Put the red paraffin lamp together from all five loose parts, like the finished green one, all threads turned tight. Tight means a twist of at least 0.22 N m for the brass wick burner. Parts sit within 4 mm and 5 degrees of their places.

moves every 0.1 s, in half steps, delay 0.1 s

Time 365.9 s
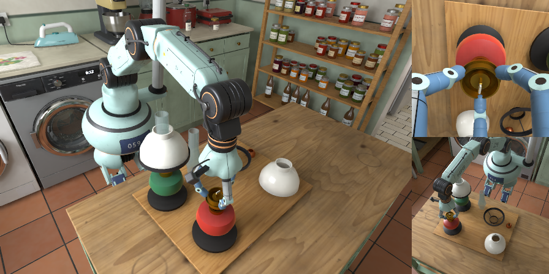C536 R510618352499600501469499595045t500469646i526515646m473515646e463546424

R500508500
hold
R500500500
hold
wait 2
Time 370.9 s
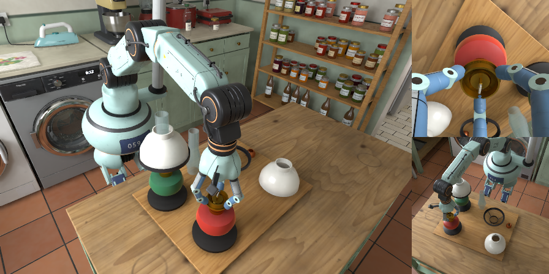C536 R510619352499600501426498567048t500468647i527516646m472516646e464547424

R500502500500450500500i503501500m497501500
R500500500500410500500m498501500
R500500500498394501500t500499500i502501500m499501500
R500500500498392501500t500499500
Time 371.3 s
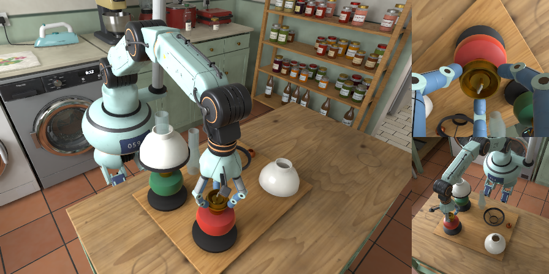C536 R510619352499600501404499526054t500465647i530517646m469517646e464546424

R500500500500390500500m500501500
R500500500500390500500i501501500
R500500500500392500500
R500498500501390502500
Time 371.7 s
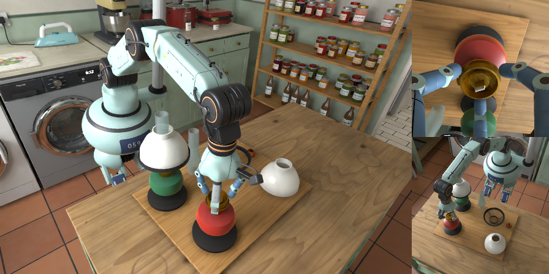C536 R510620352499600501415500447056t500464647i531518646m469518646e464546424

R500500500501390502500
R500500500500390500500
R500500500500390500500
R500500500500390500500
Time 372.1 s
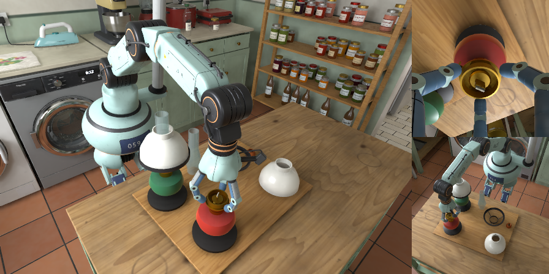C536 R510619352499600501482501402057t500464647i532518646m469518646e464546424

R500500500500390500500
R500500500500390500500
R500500500500392500500
R500500500501392502500
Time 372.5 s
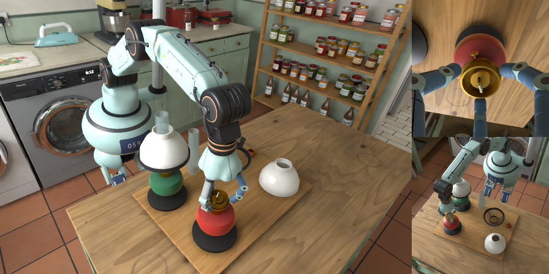C536 R511619352499600501561501421057t500464647i532518646m469518646e464546424

R500500500501390502500
R500500500500390500500
R500500500500390500500
R500500500500392500500
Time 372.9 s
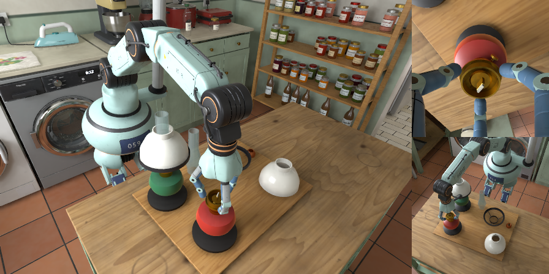C536 R510619352499600501600501492057t500464647i532518646m469518646e464547424

R500502500500390500500
R500500500500398500500
R500500500498436501500
hold
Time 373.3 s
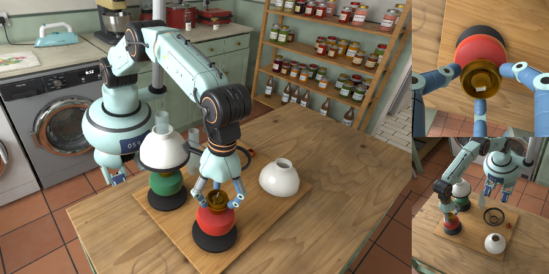C536 R510619352499600501578500563057t500464647i532518646m469518646e464547424

hold
R500500500500500500500
hold
Rt500505500i496498500m504498500
R500500500500502500500
Rt500505500i496498500m504498500
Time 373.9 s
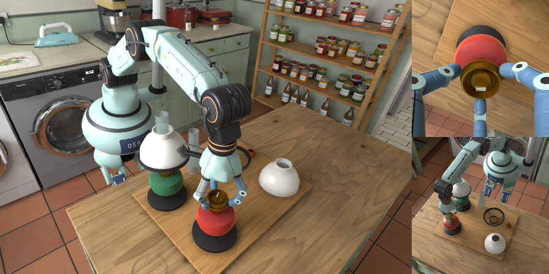C536 R510620352499600501575501566052t500466647i530517646m470517646e464546424

R500500500500504500500t500505500i496498500m501499500
Rt500503499i496498499m504498499
R500500500500508500500t500510497i488493496m513493496
R500500500500520500500t500516493i480489491m521488491
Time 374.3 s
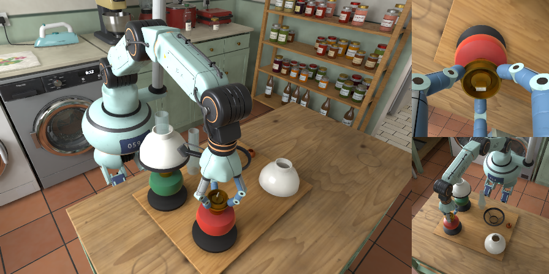C536 R510620352499600501577501564048t500469647i528516647m472517647e464546424

R500500500500554500500t500518493i478488490m522486490
R500500500500590500500t500517493
R500498500500606500500
R500498500499608498500
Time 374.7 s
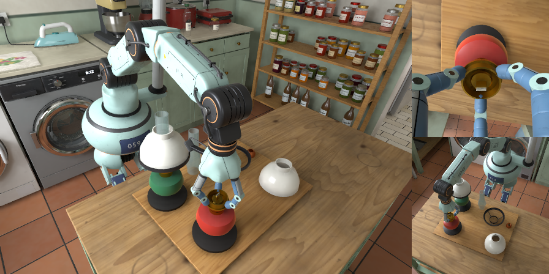C536 R510620352498600501598501520045t500471646i528515646m474516646e464547424

R502498499499608498500i477489490
R502498499500608500500
R502498499500608500500
R502498499499610498500
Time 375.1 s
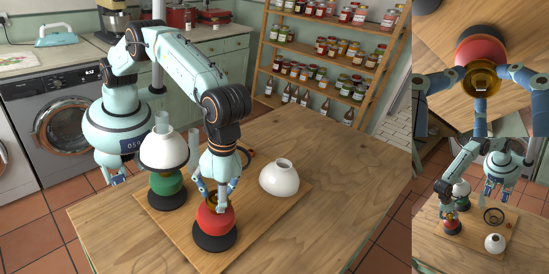C536 R510620352498600501581502441045t500470646i528515646m474515646e464547424

R500498500499608498500
R500498500500608500500i478491491m520488491
R501498497500606500500
R501498497499606498500
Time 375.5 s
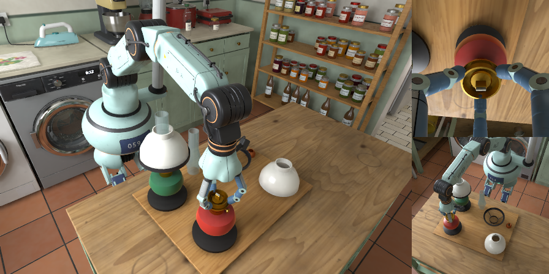C536 R510620352498600501512501401045t500470646i527515646m473515646e464547424

R499498498499608498500
R499498498500610500500
R499498498500608500500
R499498498500610500500
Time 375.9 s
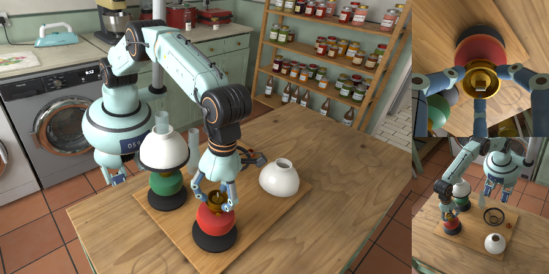C536 R511620352498600501436500423045t500470646i527515646m473515646e464547424

R499498498500610500500
R499498498500608500500
R499498498498608501500
R499498498498610501500m522489490
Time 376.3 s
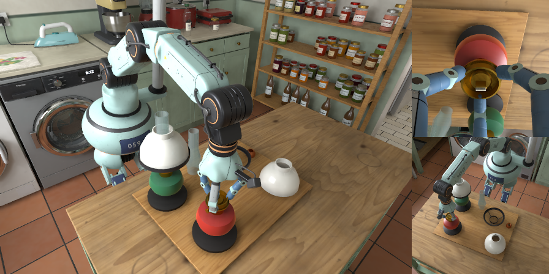C536 R511620352499600502400499495045t500470646i527515646m473515646e464547424

R497498499499608498500
R497500499499600498500
R498498501500562500500
R500498500500522500500
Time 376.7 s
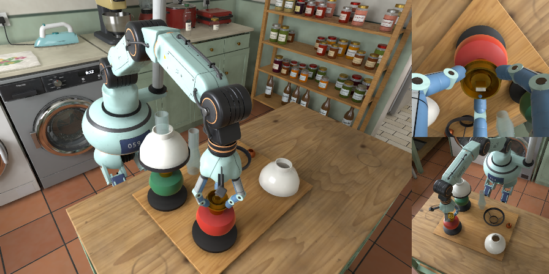C536 R511620352499600501424499565045t500470646i527515646m473515646e464547424

hold
hold
Rt500512496i483492494m517491493
R498498501500498500500t500504499i494497498m506497498
R498498501500494500500t500499500i501500500m499501500
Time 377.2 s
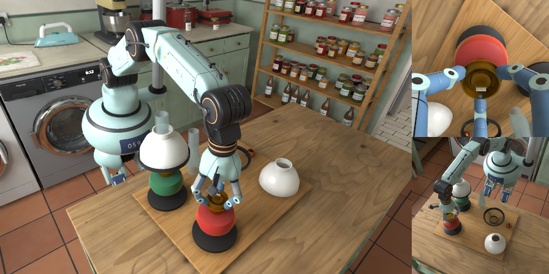C536 R511620352499600501427499568046t500470646i527516646m473515646e464547424

R500500500500486500500t500497500i503502500m498502500
R500500500498450501500t500496500i504502500m497502500
R500500500498412501500
R500500500500396500500
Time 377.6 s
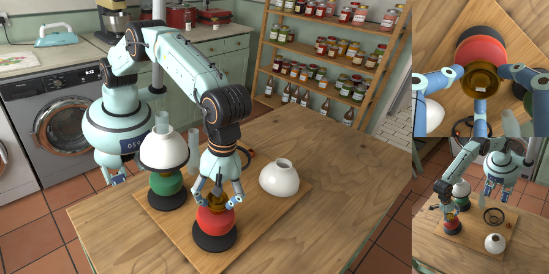C536 R511620352499600501411499545053t500466646i530517646m470517647e464546424

R500500500501392502500t500499500
R500500500501392502500t500499500
R500500500500390500500t500499500
R500500500500390500500m500501500
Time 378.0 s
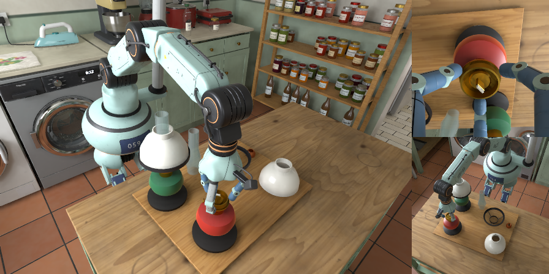C536 R511620352498600501406499466056t500464647i531518646m469518647e464547424

R500500500500390500500
R500500500500390500500
R500500500500392500500
R500500500500390500500
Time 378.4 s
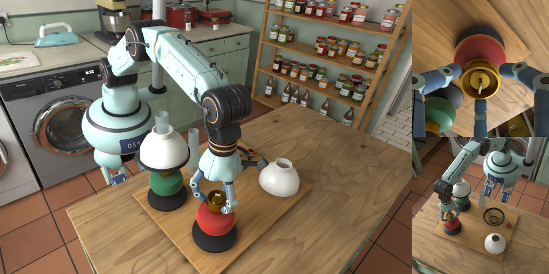C536 R511620352499600501463500407056t500464647i531518646m469518647e464546424

R500500500500392500500
R500500500501390502500
R500500500501392502500
R500500500500392500500
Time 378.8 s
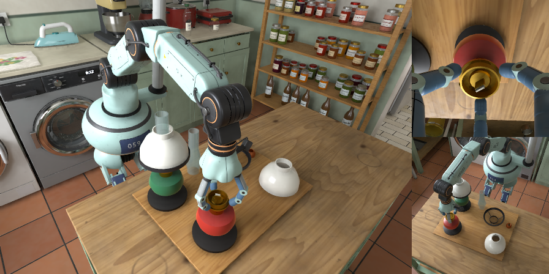C536 R511620352499600501543502410056t500464647i531518646m469518647e464547424

R500500500500390500500
R500500500500392500500
R500500500500390500500
R500500500500390500500
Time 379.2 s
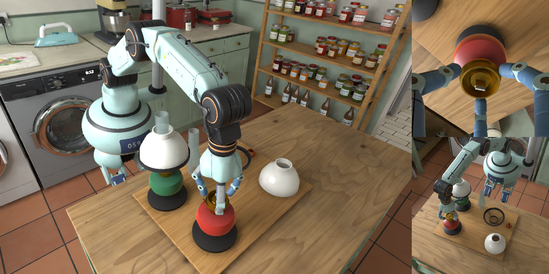C536 R511620352499600501596501471056t500464647i531518646m469519647e464547424

R500500500500392500500
R500500500498390501500
R500500500498400501500
R500500500500436500500
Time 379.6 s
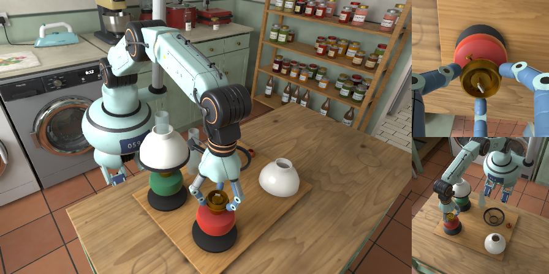C536 R511620352499600501586500550056t500464647i531518646m469519647e464546424

R500500500500476500500
hold
hold
R500500500500502500500t500505500i496498500m504497500
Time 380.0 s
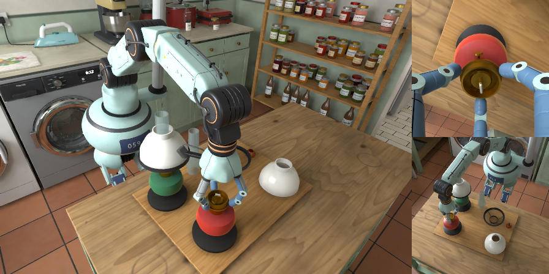C536 R511620352499600501575500566056t500464647i531518646m469518647e464546424

R500500500500504500500
Rt500505500i496498500m504497500
R500500500500504500500t500505500i500501500m504497500
R500500500500508500500t500503499i496498499m504498499
